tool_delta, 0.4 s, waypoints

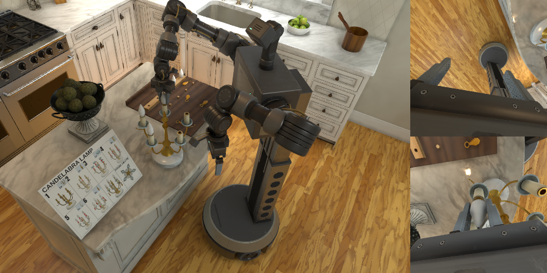R -169 1030 1227, 0 100 1, 90 1 -44, 30. L 66 900 737, 0 100 0, -21 0 98, 110. Base. Camera 1341, 3 73 69, 100 -4 0

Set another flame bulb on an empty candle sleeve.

R498500502500500582495 L501500500 B500500501
